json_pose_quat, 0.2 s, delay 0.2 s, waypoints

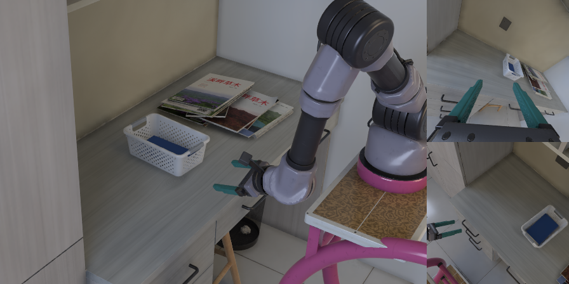R 558 157 245, 85 -30 -43, -9 -89 44, 69. Camera -132 1379 1199, 44 -73 -52, -84 -54 5
{"arm": {"position": [0.558, 0.157, 0.245], "rotation": [0.219, 0.842, 0.073, 0.487], "gripper": 0.069}}

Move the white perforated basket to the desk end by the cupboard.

{"arm": {"position": [0.687, 0.086, 0.215], "rotation": [0.230, 0.854, 0.061, 0.463], "gripper": 0.061}}
